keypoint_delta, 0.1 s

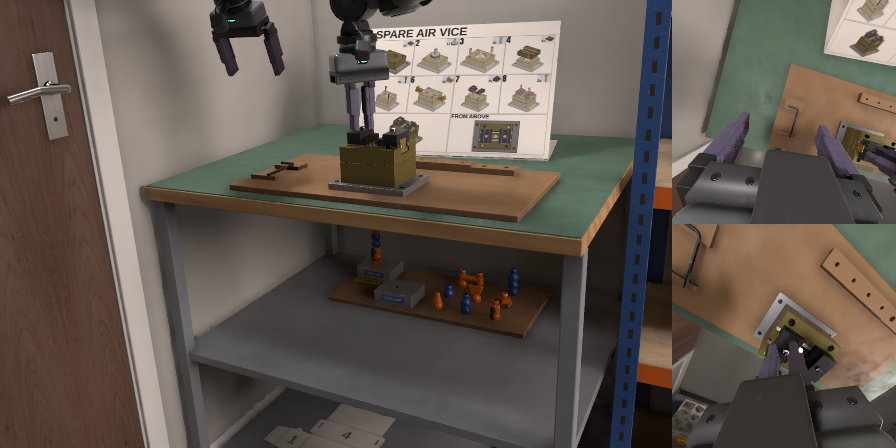R 33 214 1189, 1 100 0, 97 -1 25, 16. L -165 119 1325, 16 93 34, 91 0 -41, 94. Base. Camera 341, -2 32 95, 100 6 0

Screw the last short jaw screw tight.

R500500501506500485490500514 L500500500 B500500500
